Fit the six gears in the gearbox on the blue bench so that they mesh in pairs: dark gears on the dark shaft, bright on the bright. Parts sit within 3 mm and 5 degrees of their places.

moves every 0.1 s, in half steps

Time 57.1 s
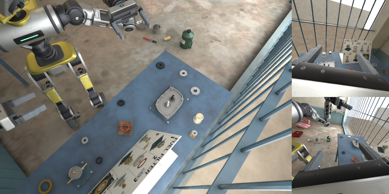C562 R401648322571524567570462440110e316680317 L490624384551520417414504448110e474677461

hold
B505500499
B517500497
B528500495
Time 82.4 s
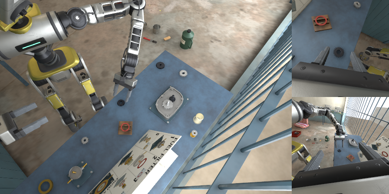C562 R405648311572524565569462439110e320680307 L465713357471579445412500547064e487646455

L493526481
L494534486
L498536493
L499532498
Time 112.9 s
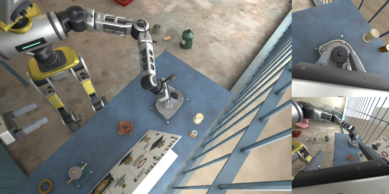C562 R405648311572524565569462439110e320680307 L538710359564577508513500401054e492657425

L500502500500500500510
hold
hold
hold
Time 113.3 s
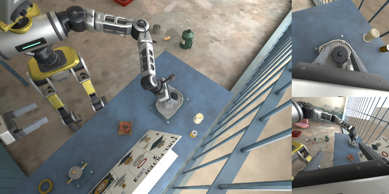C562 R405648311572524565569462439110e320680307 L538711359564577508513500401064e492657425

L500488500
L500466500
L490444505500500500526
L470430516
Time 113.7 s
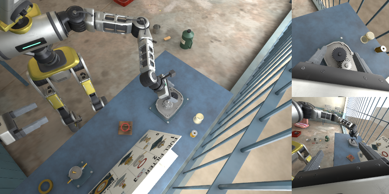C562 R405648311572524565569462439110e320680307 L536702360564577508513500401091e492655426

L449434531
L431452542
L420464549
L416468550
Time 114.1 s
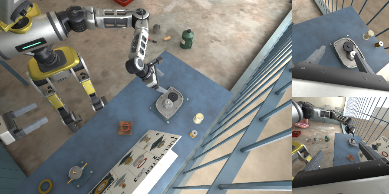C562 R405648311571524566569462439110e320680307 L520691370564576508512500401090e492651436

L417470548
L421474547
L436478539
L454484528
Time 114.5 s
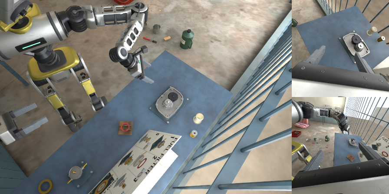C562 R405648311572524566569462439110e320680307 L504685379564576508512500401090e491648443

L472490517
hold
L498500501
hold
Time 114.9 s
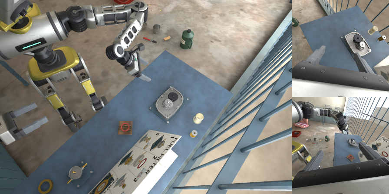C562 R405648311572524566569462439110e320680307 L502684380564576508513500401090e490648444

hold
hold
hold
hold
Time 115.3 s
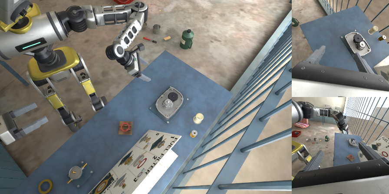C562 R405648311572524565569462439110e320680307 L502684380564577508513500401090e491648444

hold
hold
hold
hold
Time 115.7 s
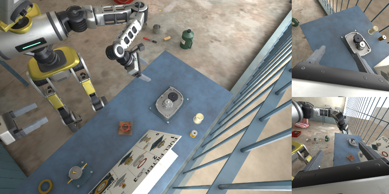C562 R405648311572524565569462439110e320680307 L502684380564577508513500401090e490648444

done
